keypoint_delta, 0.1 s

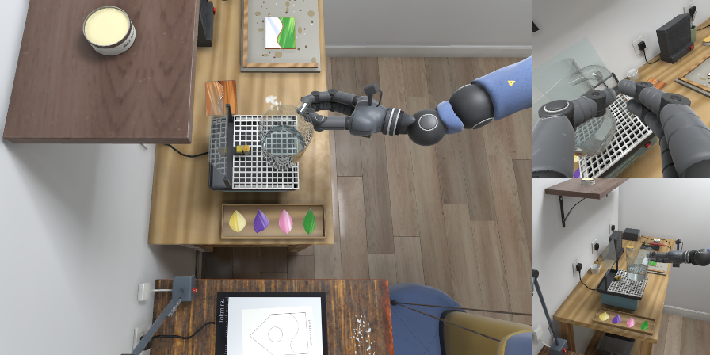R 103 777 375, -90 30 32, 43 47 77, 7, tips 0 -18 175, 15 4 176, -15 18 178. Camera 1900, 0 97 25, 100 0 0

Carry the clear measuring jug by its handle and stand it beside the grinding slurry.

R513499550503503511498497500t500522490i500486493m500474489
